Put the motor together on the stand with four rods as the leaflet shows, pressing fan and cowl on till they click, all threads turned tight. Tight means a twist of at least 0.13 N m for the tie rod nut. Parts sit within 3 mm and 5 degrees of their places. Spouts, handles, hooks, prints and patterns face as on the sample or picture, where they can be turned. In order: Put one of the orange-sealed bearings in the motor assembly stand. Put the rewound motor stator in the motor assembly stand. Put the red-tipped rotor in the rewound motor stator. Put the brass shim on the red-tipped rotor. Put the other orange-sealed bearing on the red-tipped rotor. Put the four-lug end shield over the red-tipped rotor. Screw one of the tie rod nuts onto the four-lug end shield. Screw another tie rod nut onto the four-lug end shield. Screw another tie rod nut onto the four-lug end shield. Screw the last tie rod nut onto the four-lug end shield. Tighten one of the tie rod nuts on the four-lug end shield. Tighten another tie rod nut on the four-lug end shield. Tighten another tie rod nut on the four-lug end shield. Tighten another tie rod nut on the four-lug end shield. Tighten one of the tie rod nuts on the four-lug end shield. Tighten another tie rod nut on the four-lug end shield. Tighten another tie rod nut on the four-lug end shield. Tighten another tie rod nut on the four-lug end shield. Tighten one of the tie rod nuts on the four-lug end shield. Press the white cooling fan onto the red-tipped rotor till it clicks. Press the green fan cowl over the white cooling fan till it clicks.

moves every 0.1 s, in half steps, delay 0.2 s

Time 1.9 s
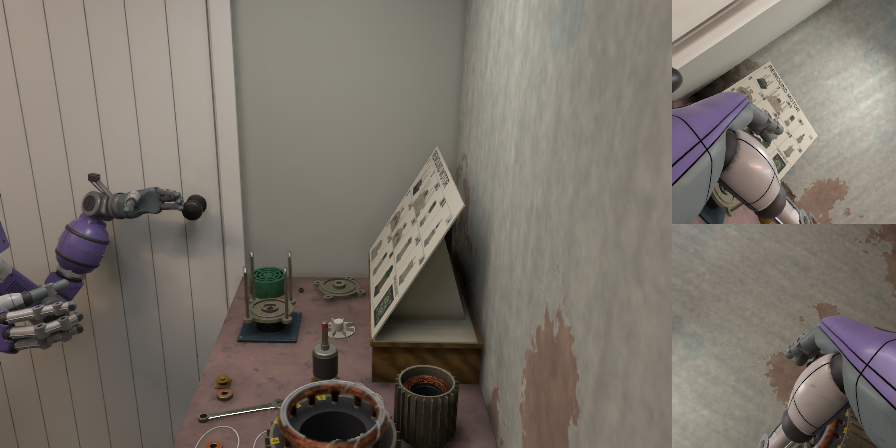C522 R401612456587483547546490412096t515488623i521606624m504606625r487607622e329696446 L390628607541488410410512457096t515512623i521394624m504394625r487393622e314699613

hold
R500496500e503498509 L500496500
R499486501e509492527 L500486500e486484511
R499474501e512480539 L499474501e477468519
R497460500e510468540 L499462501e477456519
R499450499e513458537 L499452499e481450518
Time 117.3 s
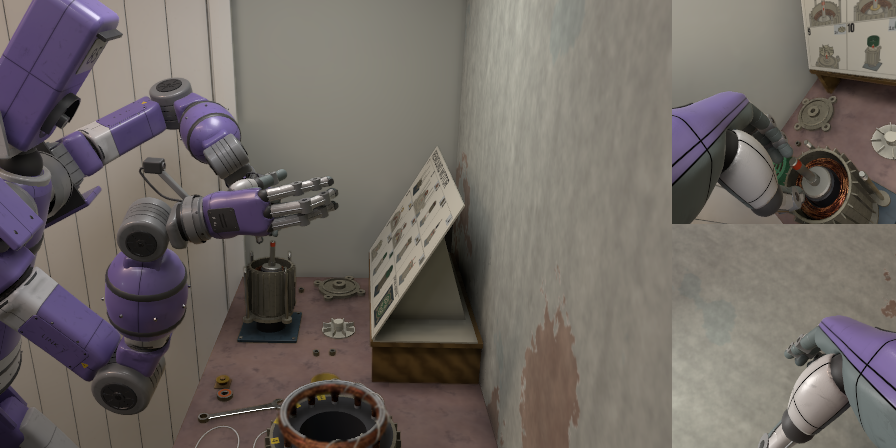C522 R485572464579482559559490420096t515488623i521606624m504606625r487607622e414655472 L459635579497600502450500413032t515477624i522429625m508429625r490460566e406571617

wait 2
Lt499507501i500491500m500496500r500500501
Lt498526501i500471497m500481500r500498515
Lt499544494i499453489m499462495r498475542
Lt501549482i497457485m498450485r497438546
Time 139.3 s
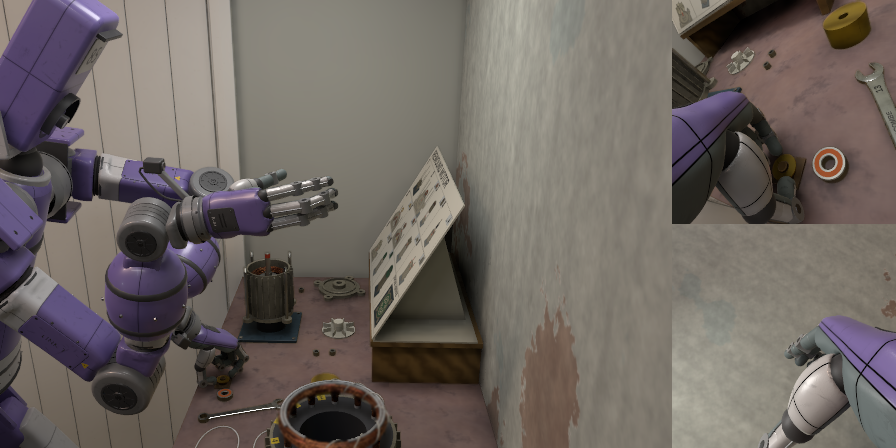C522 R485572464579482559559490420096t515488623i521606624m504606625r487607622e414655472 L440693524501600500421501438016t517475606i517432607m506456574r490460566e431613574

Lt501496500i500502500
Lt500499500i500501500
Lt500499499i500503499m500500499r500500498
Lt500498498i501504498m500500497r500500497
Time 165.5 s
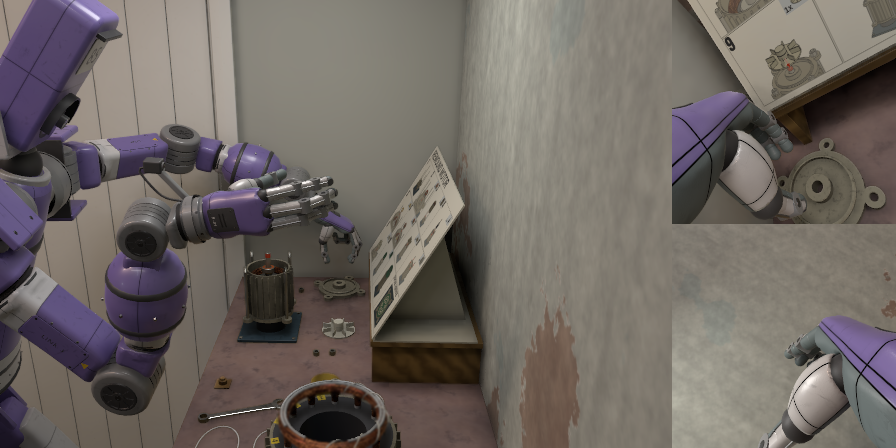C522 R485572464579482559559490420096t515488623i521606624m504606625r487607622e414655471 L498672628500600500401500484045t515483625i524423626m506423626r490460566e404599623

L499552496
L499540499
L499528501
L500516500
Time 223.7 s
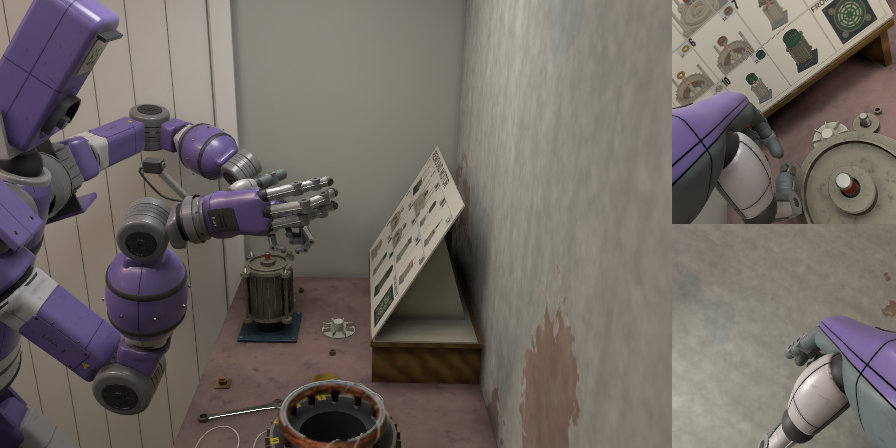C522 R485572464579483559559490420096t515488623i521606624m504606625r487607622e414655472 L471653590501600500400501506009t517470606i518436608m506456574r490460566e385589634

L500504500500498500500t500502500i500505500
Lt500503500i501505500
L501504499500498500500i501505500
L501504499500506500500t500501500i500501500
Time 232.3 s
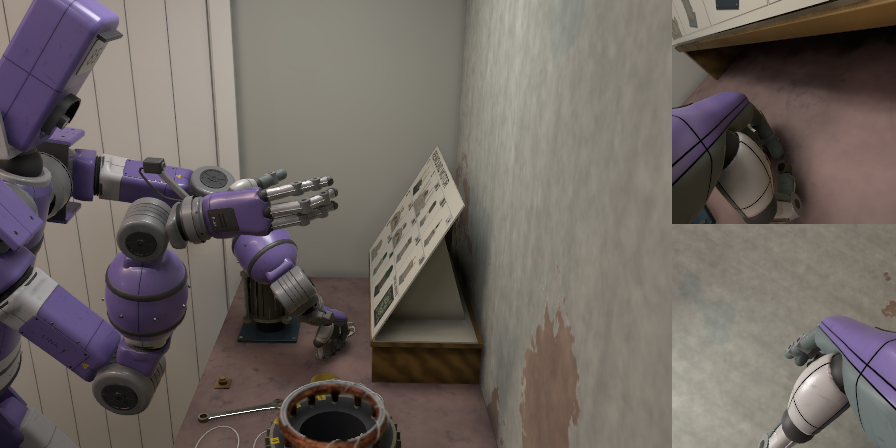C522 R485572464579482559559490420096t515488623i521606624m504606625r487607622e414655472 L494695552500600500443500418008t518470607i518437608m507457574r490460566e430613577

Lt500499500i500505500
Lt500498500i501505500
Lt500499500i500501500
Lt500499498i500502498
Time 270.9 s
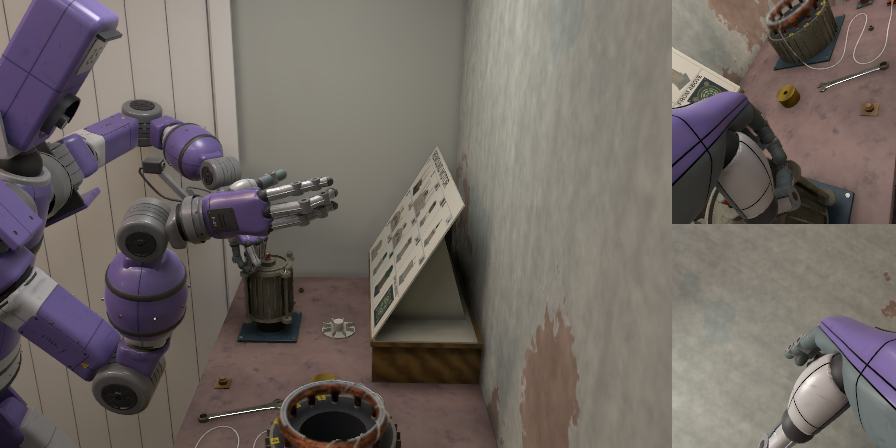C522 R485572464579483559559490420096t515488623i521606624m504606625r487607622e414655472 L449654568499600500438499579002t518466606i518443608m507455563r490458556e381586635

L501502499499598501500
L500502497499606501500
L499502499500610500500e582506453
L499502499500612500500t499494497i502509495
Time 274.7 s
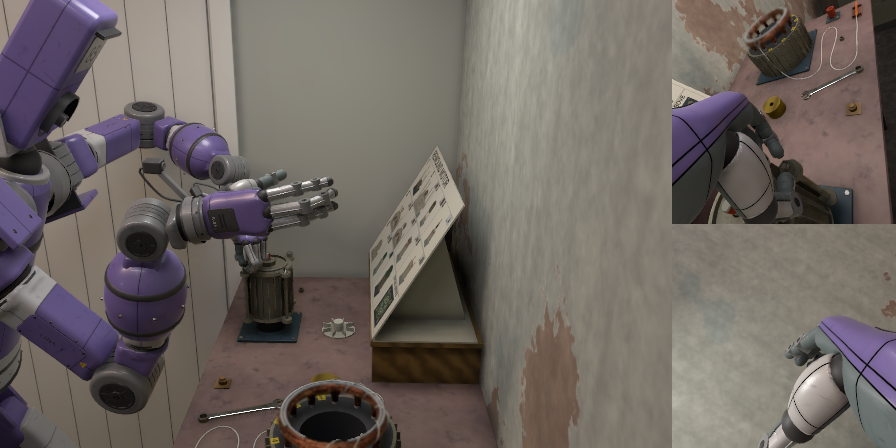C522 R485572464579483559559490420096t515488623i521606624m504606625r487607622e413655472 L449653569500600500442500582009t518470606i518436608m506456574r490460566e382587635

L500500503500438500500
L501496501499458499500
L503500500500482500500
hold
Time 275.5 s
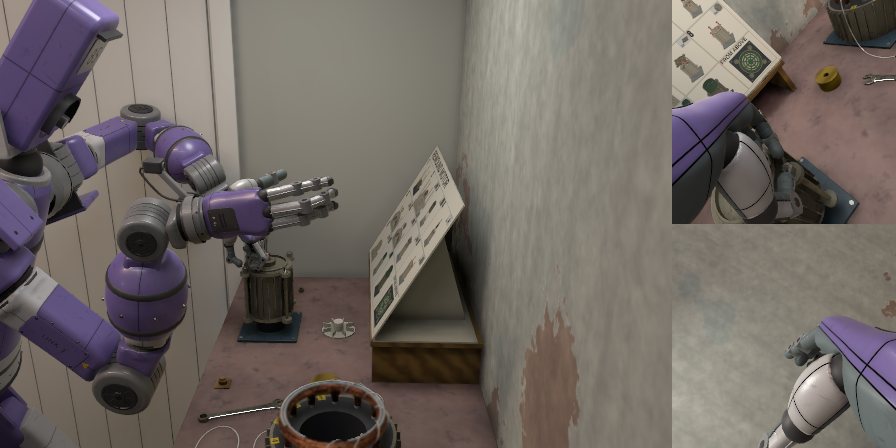C522 R485572464579482559559490420096t515488623i521606624m504606625r487607622e414655472 L449653569500600500410500543009t518470606i518436608m506456574r490460566e379589636

L500504500500504500500
L500504500500504500500i501505500
L500502500500504500500t500501500i500505500
L500502500500504500500t500503500i500505500
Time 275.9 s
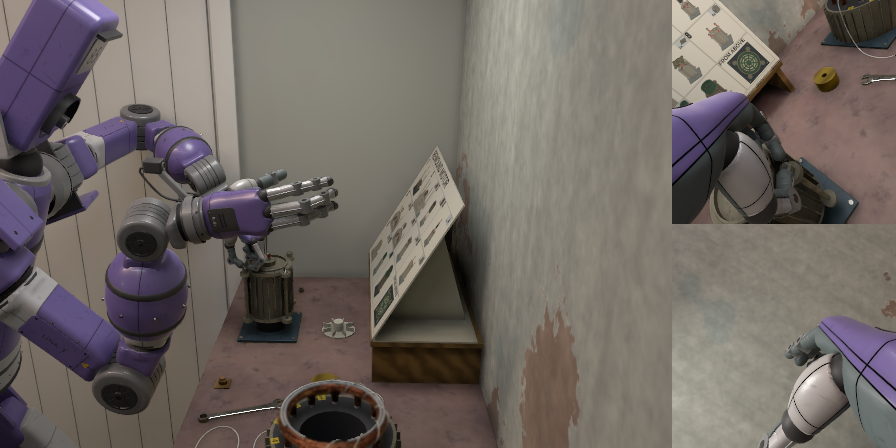C522 R485572464579483559559490420096t515488623i521606624m504606625r487607622e414655472 L449653569500600500410500544003t518467606i519440608m506456574r490460566e379589636

L501504499500506500500i500505500
L500504500501520501500t500500499i500501499
L497504500501540501500t500496498i500502498m500500498r500500499
L497502500500556500500t500492497i501505496m500500497r500500497
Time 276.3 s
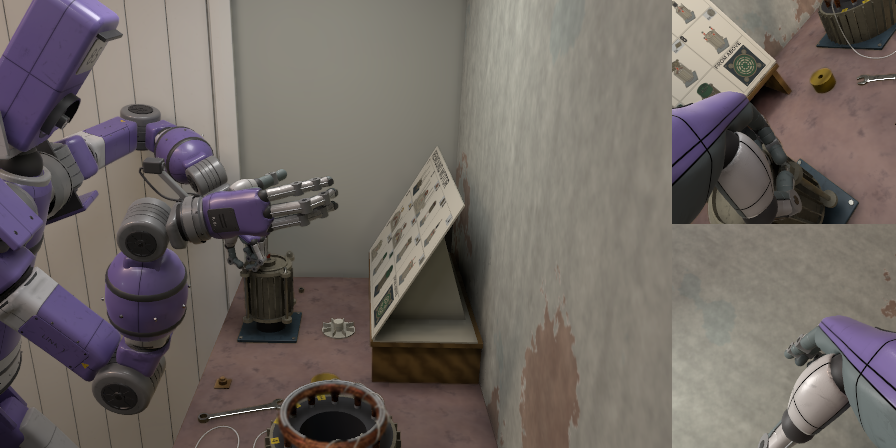C522 R485572464579482559559490419096t515488623i521606624m504606625r487607622e414655472 L449653569500600500413500549003t518469606i519444608m506456574r490460566e379589636

L500500500500570500500t501493497i502507496m500500497
L501500499500578500500t501493498i502508496m500500497r500500497e527518491
L500500497499588499500m500500497r500500497e536532488
L500502497497596500500t500494497m500500497
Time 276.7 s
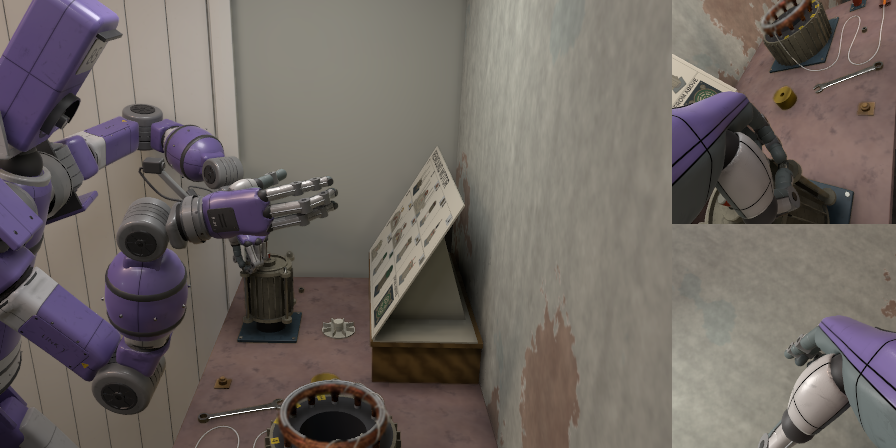C522 R485572464579483559559490419096t515488623i521606624m504606625r487607622e414655472 L449654569499600501442499582001t518466606i519443608m506456571r490460563e381589635

L499502496499604501500m500500497r500500497
L497502497500606500500
L497502497499604499500m500500497r500499497e579502453
L496502498500606500500
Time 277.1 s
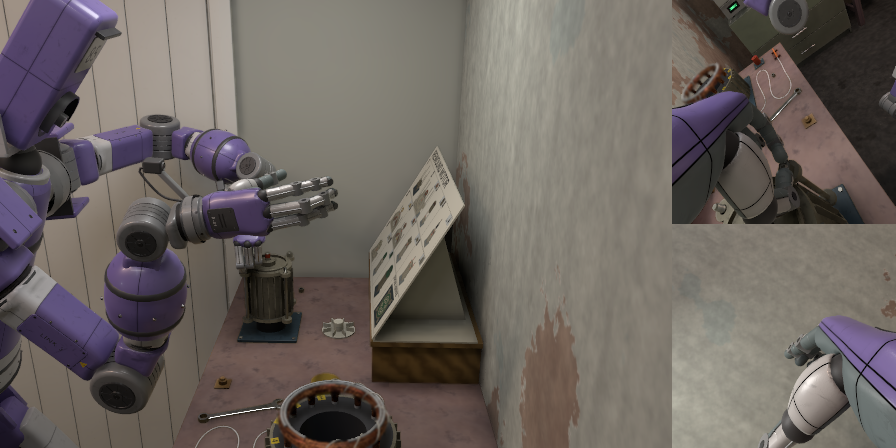C522 R485572464579483559558490419096t515488623i521606624m504606625r487607622e413655472 L449653568499600500511500599001t518466606i520443608m507456567r490460560e392594631

L497502500501608499500t501494497m500500497r500499498
L497502500501604499500e562486441
L497502500501586499500m500499498r500499499
L499502501503566500500
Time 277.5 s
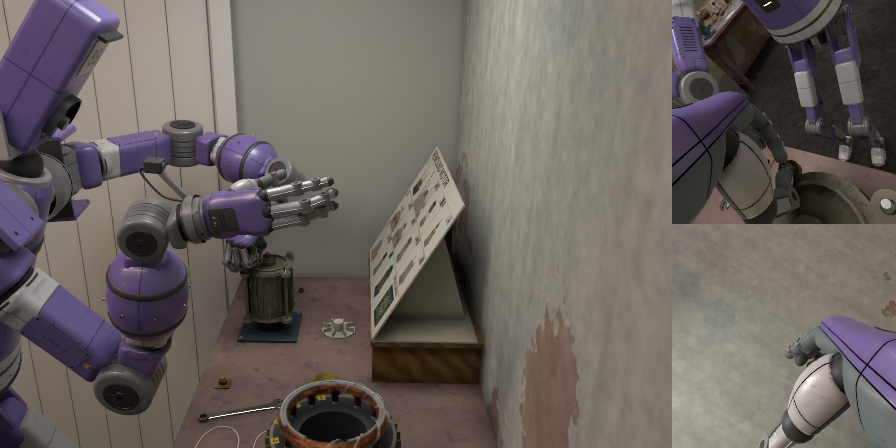C522 R485572464579483559558490419096t515488623i521606624m504606625r487607622e415655472 L448653567499600499577501564001t518466606i520443608m507456564r490458557e408595620

L499502501503536500500
hold
L500502503501502499500
hold
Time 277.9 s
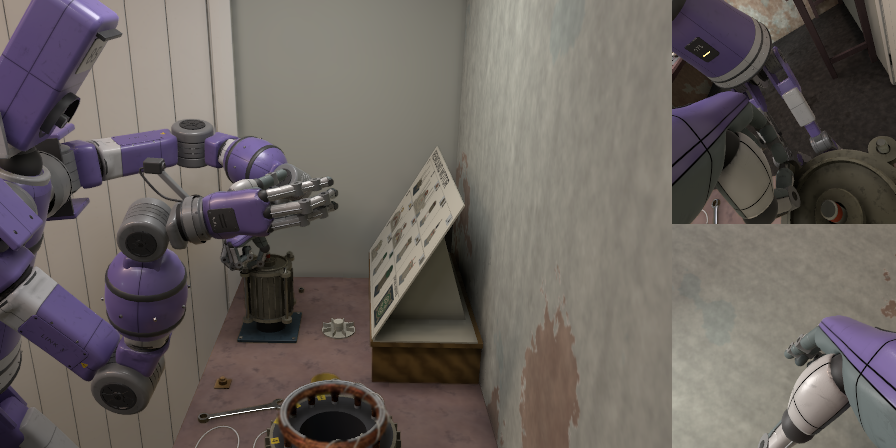C522 R485572464579483559559490419096t515488623i521606624m504606625r487607622e414655472 L448653567499600499596501528002t518466606i520443608m507455563r490458556e415593612

hold
Li501507497
L501500501t500498499i500503499
Lt500501500i500499500
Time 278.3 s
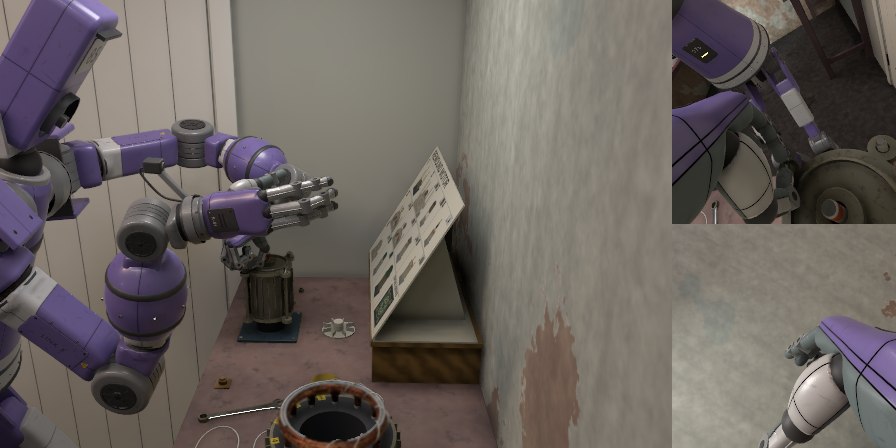C522 R485572464579482559559490420096t515488623i521606624m504606625r487607622e414655472 L448653567499600500596501528002t518466606i520443608m507455563r490458556e415593612

L500498503t500502500
L500490500t500503500i500498500
L500478500500498500500t500503500i500497500
L501460501500488500500t500506501i499492500m500501504r500501504e491478508
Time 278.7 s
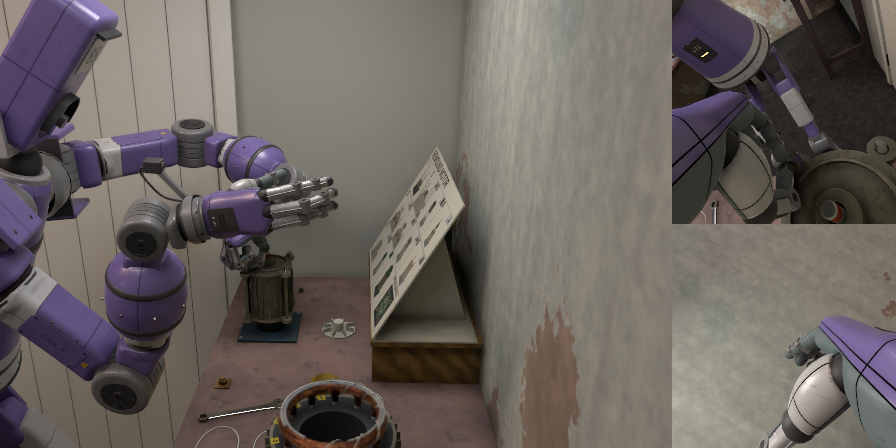C522 R485572464579482559559490420096t515488623i521606624m504606625r487607622e414655472 L448653568499600500596501528003t518467606i520442608m507455563r490458556e415593612

L503450503500472500500t500504501i498493500m500501506r500502506e483472517
L504460502500444500500t500502500m500500506r500502506e472484529
L504480502500424500500m500500506r500501505e461496540
L506490503500414500500m500500505r500500504e452498545
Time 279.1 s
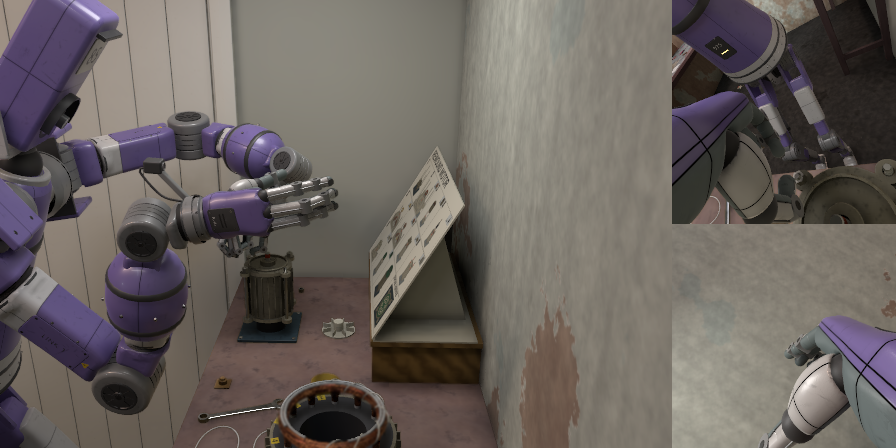C522 R485572464579482559559490420096t515488623i521606624m504606625r487607622e414655472 L448644568500600500591500543012t518473607i518435608m507456567r490459561e414589614

L507492504500410500500m500501504e444498548
L507494504500410500500e439500547
L507496504500408500500r500500501e435500545
L506498503499410499500m500500501e434500541
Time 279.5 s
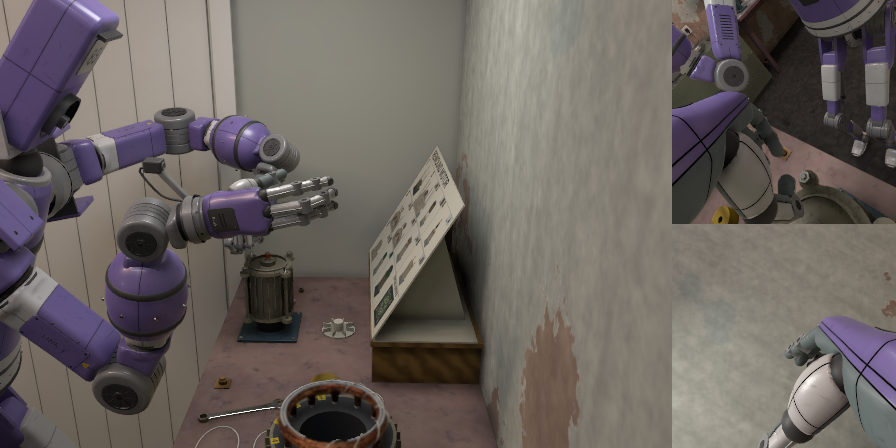C522 R485572464579482559559490420096t515488623i521606624m504606625r487607622e414655472 L449642568499600500547500588012t518472606i518434608m507457573r490460565e404588623

L506498503499412499500
L506496503500412500500
L506498503500412500500e447492523
L507500504500412500500
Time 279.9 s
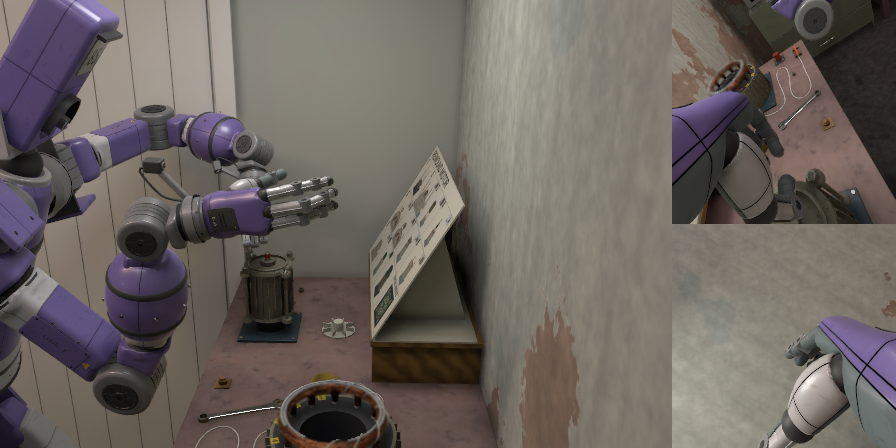C522 R485572464579482559559490420096t515488623i521606624m504606625r487607622e415655472 L451642569500600500482500598012t518472606i518434608m506457574r490460566e390588632

L507498504499412499500
L507500504497414500500
L508498506499414501500
L510500510501412501500e513482493
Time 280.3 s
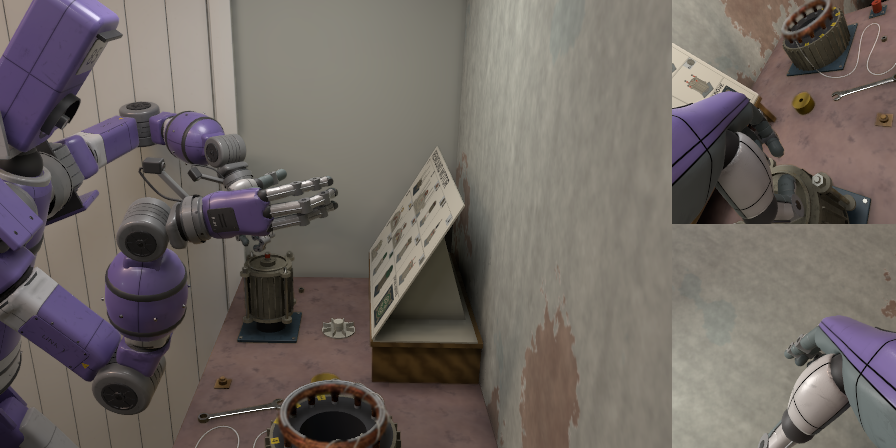C522 R485572464579482559559490420096t515488623i521606624m504606625r487607622e414655472 L452641570500600500426500567012t518472606i518434608m506457574r490460566e380587635

L514500515500412500500
L518502533500414500500
L525508556501424501500
L533512582501432504500
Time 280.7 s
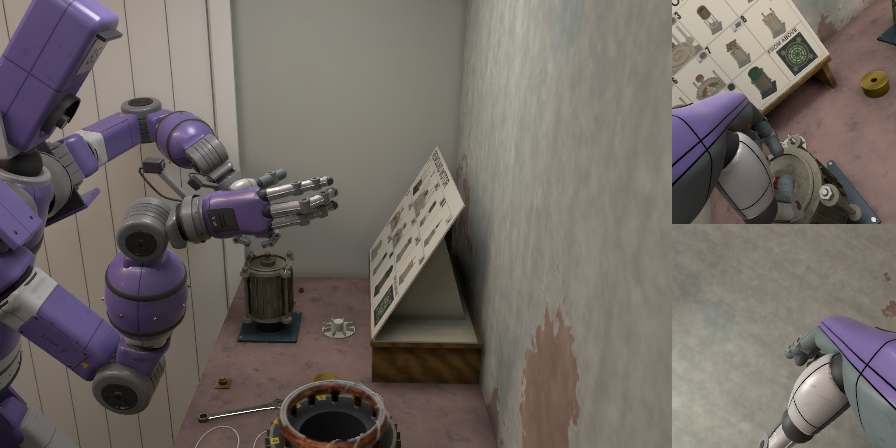C522 R485572464579482559559490419096t515488623i521606624m504606625r487607622e414655472 L454641573499600499400499510012t518472606i518434608m506457574r490460566e382585634

L537516600500440506500e501502499
L538516604501446504500e501500499
L540518609501444504500e510500496
L538520607503446506500
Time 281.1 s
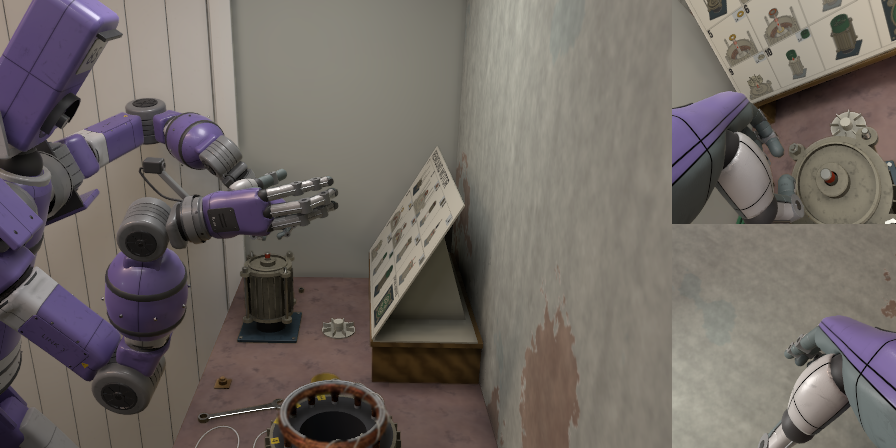C522 R485572464579482559559490420096t515488623i521606624m504606625r487607622e414655472 L461644591496600498408496462012t518472606i518434608m506457574r490460566e384585633

L540522603503448506500
L536538593501454507500
L532556580501462510500
L524574560500474511500e542518480
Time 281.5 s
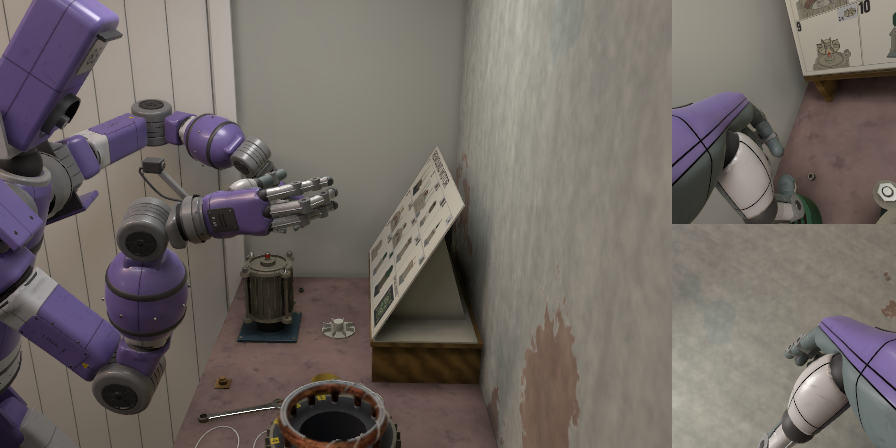C522 R485572464579483559559490419096t515488623i521606624m504606625r487607622e414655472 L470649614493600497430493429012t518472606i518434608m506457574r490460566e388586632

L519586543500484511500e540522478
L513584529500492508500e536526480
L511578523498494507500
L507558516498496507500
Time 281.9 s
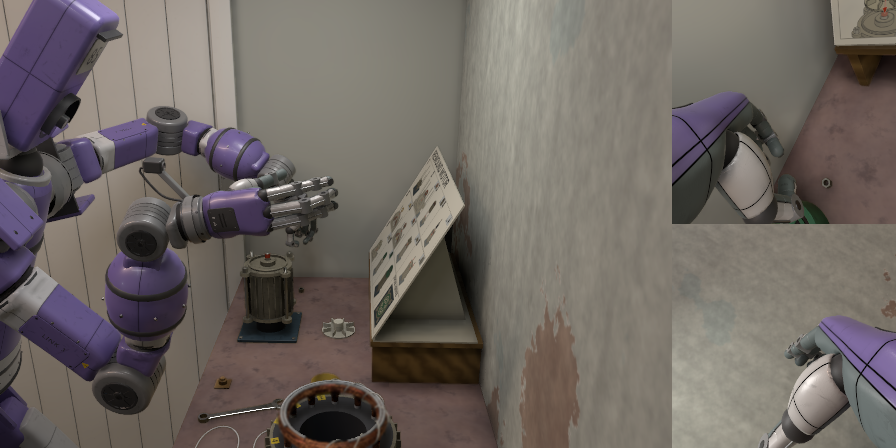C522 R485572464579482559558490419096t515488623i521606624m504606625r487607622e414655472 L474665626485599495444487418012t518472606i518434608m506457574r490460566e396589628

L504538510
L504518504
hold
L500500500500500500500
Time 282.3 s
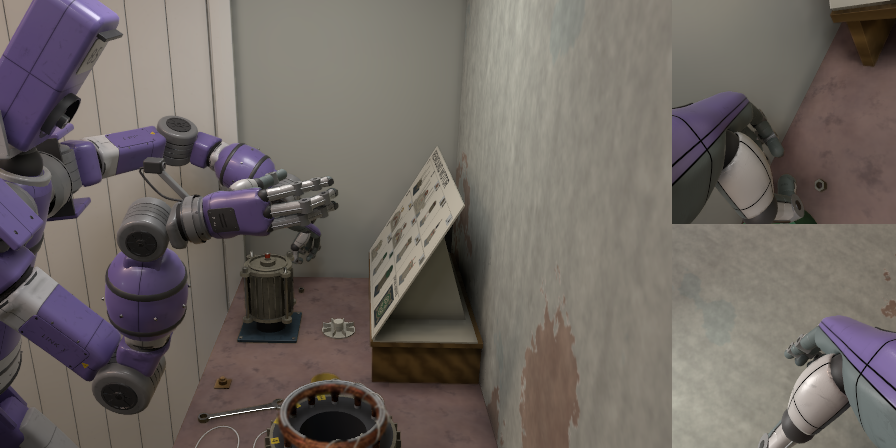C522 R485572464579483559559490419096t515488623i521606624m504606625r487607622e414655472 L475676629481598493447484417012t518472606i518434608m506457574r490460566e402595624

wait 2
L499508499
L499520496
L497542494500502500500
L495560491500504500500
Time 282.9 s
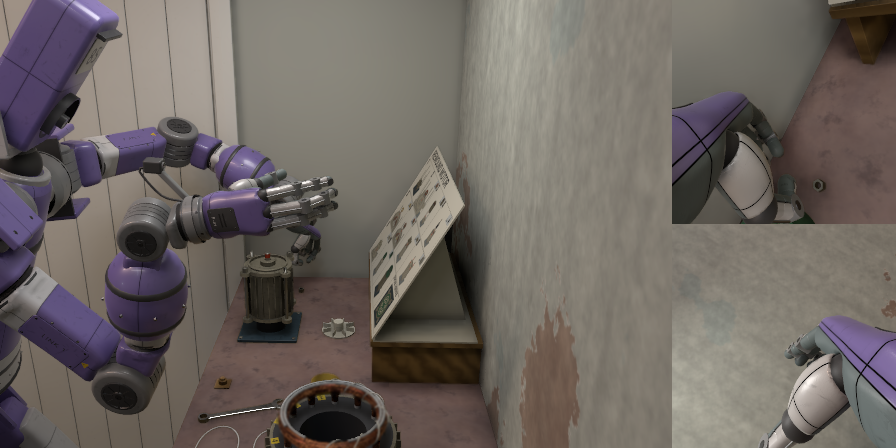C522 R485572464579482559559490420096t515488623i521606624m504606625r487607622e414655472 L475677628481598493447484417012t518472606i518434608m506457574r490460566e402596624

L495560491
L493552493e510518490
L493540496
L494528497
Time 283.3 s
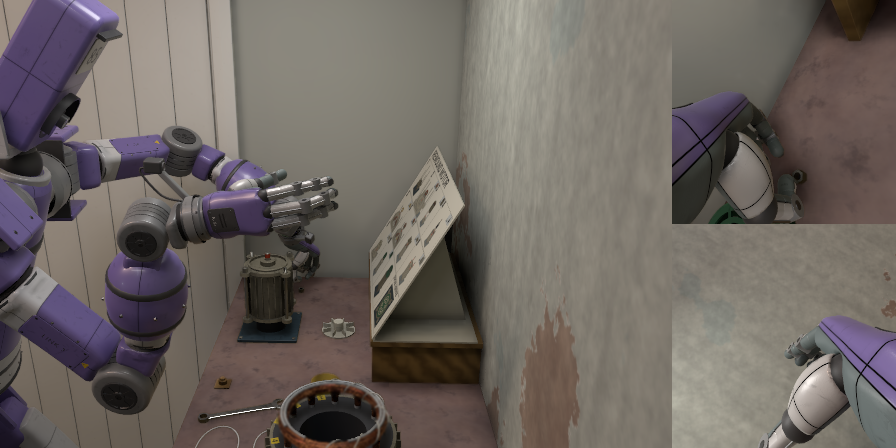C522 R485572464579483559559490420096t515488623i521606624m504606625r487607622e414655472 L474689627481598494445484418012t518472606i518434608m506457574r490460566e404601623

L496518498
hold
hold
Lt500498500i500502500
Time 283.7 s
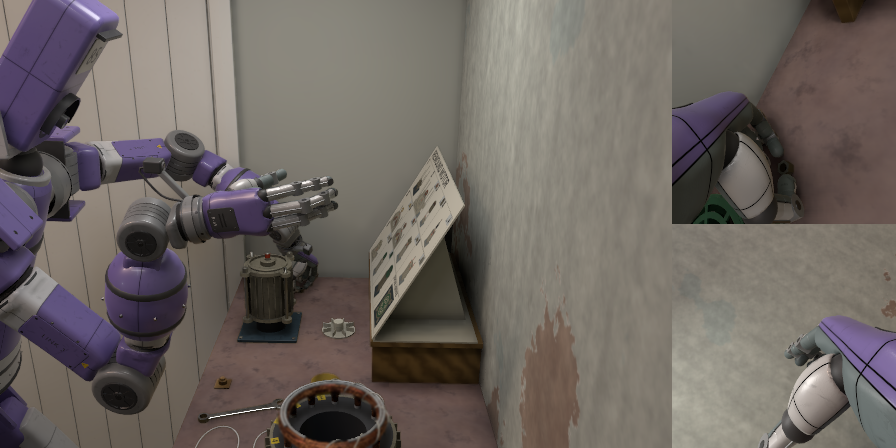C522 R485572464579482559559490420096t515488623i521606624m504606625r487607622e414655472 L473694626481598494445484418012t518472606i518434608m506457574r490460566e405603622

Lt500495500i500505500
hold
Li501505500
Lt500498500i501505500
Lt500498500i501505500
Lt500498500i500505500
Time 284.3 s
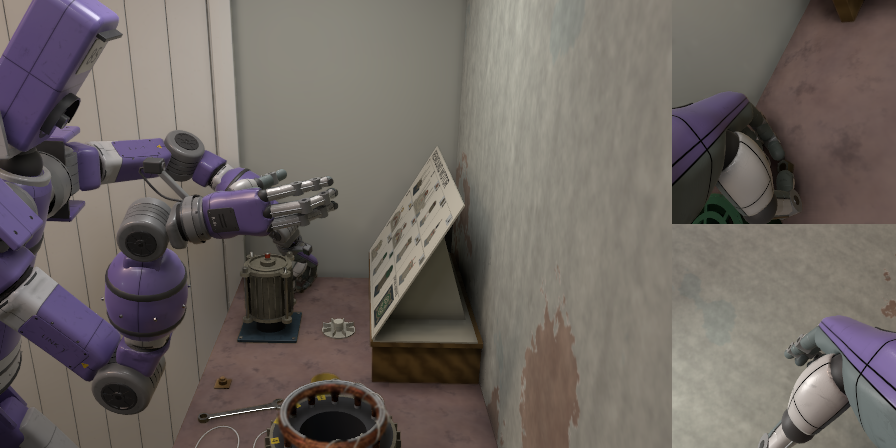C522 R485572464579483559559490420096t515488623i521606624m504606625r487607622e414655472 L473694626481598494445484418005t518468606i518439608m507457574r490460566e405603622

Lt500501499i500501499
Lt500498498i500503498m500500498r500500498
Lt501494497i501505497m500500497r500500497
Li501505497m500500497
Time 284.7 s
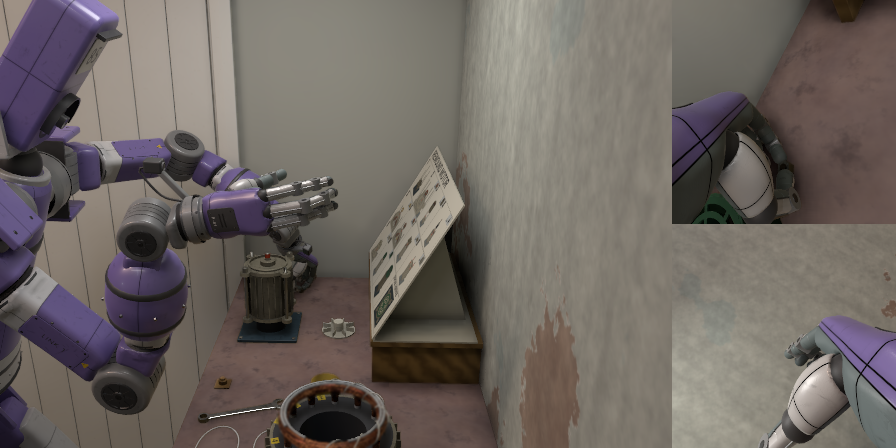C522 R485572464579482559559490420096t515488623i521606624m504606625r487607622e414655472 L473694626481598494445484418002t518467607i518443608m507457574r490460566e405603622

Lt500493498i501507497m500500497r500500497
Lm500500497r500500497
Lm500500497
Lt500493497m500500497r500500497
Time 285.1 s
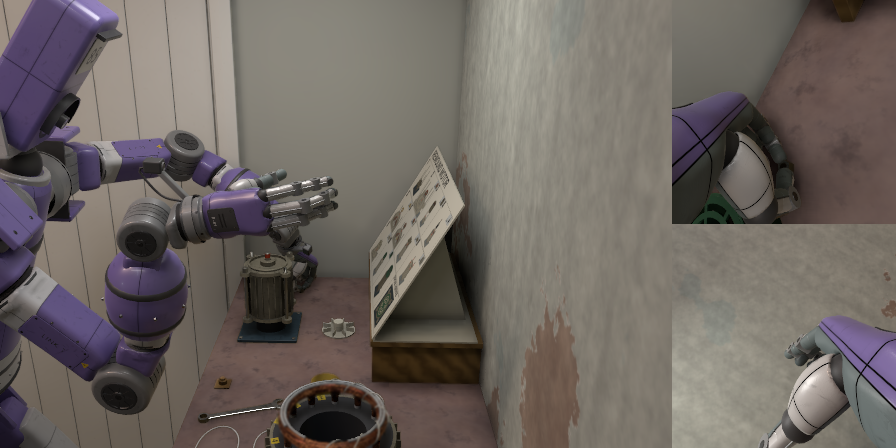C522 R485572464579482559559490420096t515488623i521606624m504606625r487607622e414655472 L473694626481598494445484418001t518466606i518443608m507457571r490460563e405603622

hold
L501494501m500500497r500499497
L504484502
L508466503i502508496m500500497r500499498
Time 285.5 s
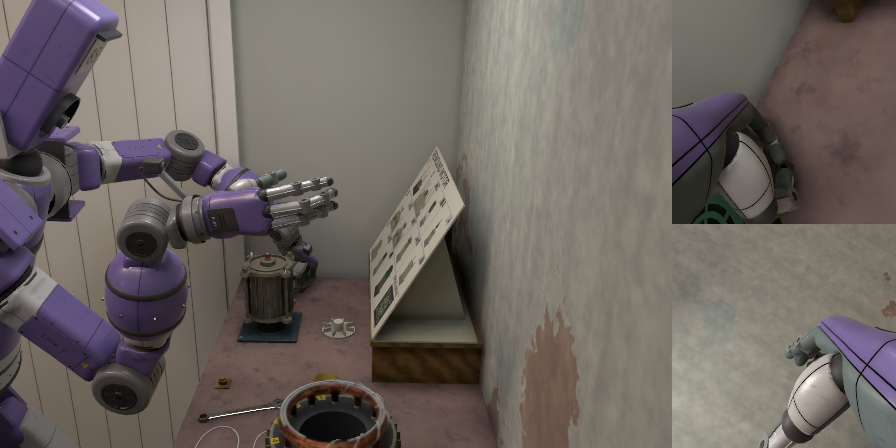C522 R485572464579482559559490420096t515488623i521606624m504606625r487607622e414655472 L473694626481598494445484418001t518466606i518443608m507457567r490460559e405603622

L511448503
L514424503
L513410505501498501500i501507495m500499499r499499499e493458507
L507398502503494500500e490448507
